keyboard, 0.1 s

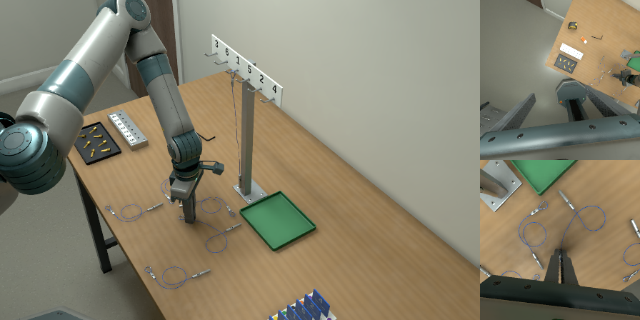R -127 1027 939, 0 100 0, -26 0 -96, 6. L -556 445 1247, 0 100 0, 92 0 -39, 128. Camera 1039, 1 65 76, 100 -1 0

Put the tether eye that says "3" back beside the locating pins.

R> a2 r4 s3 q2 x6
